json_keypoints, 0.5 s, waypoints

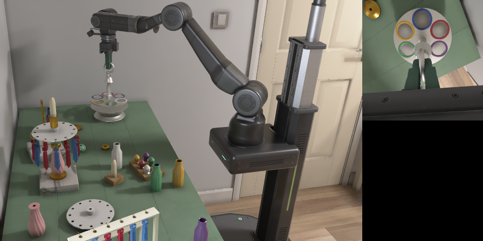R 548 -496 259, 0 0 -100, -44 -90 0, 7. Base. Camera 785 1353 867, -28 -86 -43, -96 29 6
{"arm": {"points": [548.3, -496.1, 378.6, 554.3, -483.7, 258.6, 542.3, -507.8, 258.6]}, "base": [0.0, 0.0, 0.000]}

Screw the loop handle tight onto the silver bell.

{"arm": {"points": [549.2, -496.5, 378.4, 567.1, -459.4, 258.5, 531.5, -532.7, 258.2]}, "base": [0.0, -0.1, 0.000]}
